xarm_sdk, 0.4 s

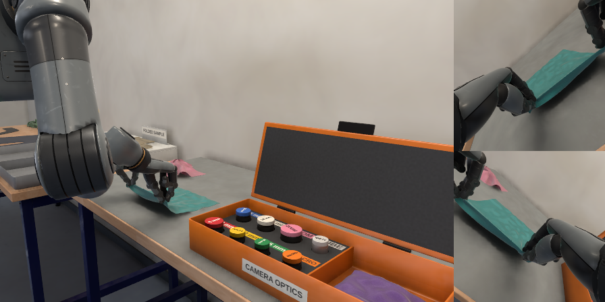R 362 -74 65, 21 2 -98, 97 11 21, 0, tips 16 38 125, 24 51 125, 6 49 125, -14 43 56. L 371 123 64, 21 -4 -98, -97 14 -22, 0, tips 16 -39 124, 24 -48 123, 6 -50 125, -14 -43 56. Camera -159 -885 397, 67 71 -21, 73 -68 0
right.set_servo_cartesian([361.5, -73.8, 65.4, 168.0, 0.1, 96.4])
right.set_gripper_position(0)
right.move_thumb(15.8, 38.1, 124.7)
right.move_index(23.8, 50.5, 124.9)
right.move_middle(5.6, 48.8, 125.4)
right.move_ring(-13.6, 43.3, 56.1)
left.set_servo_cartesian([371.5, 122.9, 63.8, -167.5, -0.4, -98.2])
left.set_gripper_position(0)
left.move_thumb(16.3, -39.1, 123.5)
left.move_index(23.6, -48.3, 123.4)
left.move_middle(5.6, -50.2, 125.4)
left.move_ring(-13.6, -43.2, 56.2)

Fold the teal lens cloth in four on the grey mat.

right.set_servo_cartesian([379.0, -74.6, 73.3, 169.4, -0.2, 96.4])
right.move_thumb(19.0, 60.1, 116.7)
right.move_index(22.9, 38.8, 120.4)
right.move_middle(5.6, 40.1, 120.7)
right.move_ring(-13.4, 43.4, 56.1)
left.set_servo_cartesian([388.7, 122.4, 71.5, -169.1, -0.1, -97.7])
left.move_thumb(18.5, -56.7, 116.9)
left.move_index(22.8, -42.2, 121.2)
left.move_middle(5.6, -40.0, 120.0)
left.move_ring(-13.4, -42.6, 56.4)
